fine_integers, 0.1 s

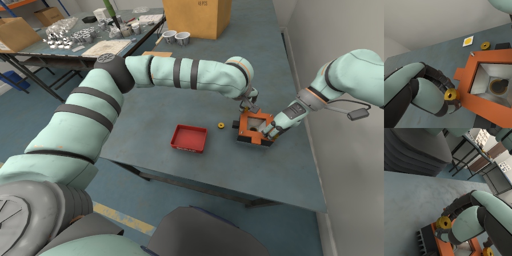R 490 -98 92, -1 0 -100, -64 77 0, 20, tips 12 23 104, 18 56 105, 4 56 105. L 573 4 93, 0 0 -100, -89 45 0, 20, tips 13 -24 104, 18 -56 105, 3 -57 105. Base. Camera 215 32 465, 49 29 -82, 36 -92 -11
48967,-9845,9169,10597,-29528,-48,2022,1203,2312,10436,1793,5567,10491,387,5621,10519,57299,392,9272,16439,-26708,29,1972,1285,-2440,10404,1814,-5622,10508,308,-5724,10458,0,0,0

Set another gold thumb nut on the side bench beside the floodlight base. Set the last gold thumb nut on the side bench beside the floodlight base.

48717,-10127,10264,10468,-29572,-53,522,1309,3361,10192,1730,4946,10313,359,5252,10355,57588,847,10523,15735,-27123,19,510,1414,-3770,9987,1685,-4761,10272,335,-5267,10344,-6,-9,-1
